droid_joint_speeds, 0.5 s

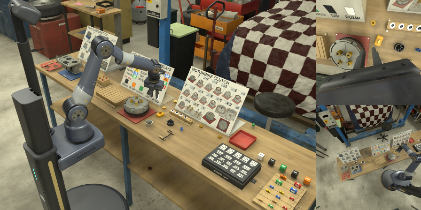R joints 17 35 81 10 60 -44, 545 -109 146, 13 12 -98, 38 -92 -6, 23. Torso joints 528. Base. Camera -565 -1216 1099, 60 58 -55, 70 -72 0

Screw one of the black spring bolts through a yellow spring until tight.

[0.05, 0.59, -0.79, -0.27, 0.33, 0.70, 0.79, 0.000, 0.000, 0.000, 0.000]
